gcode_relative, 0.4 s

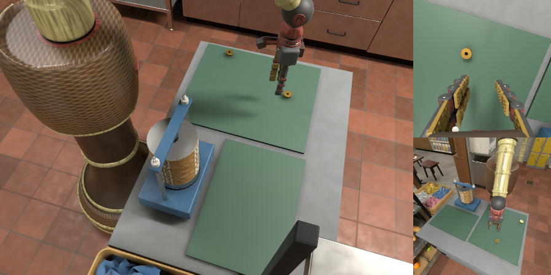R 662 -141 125, -1 -1 -100, -15 -99 1, 50. Base. Camera 329 -854 959, 7 54 -84, 99 -14 0

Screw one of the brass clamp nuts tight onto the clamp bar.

G91 G1 X48.8 Y23.9 Z-41.6 A0.1 B0.0 C8.1 S50.2
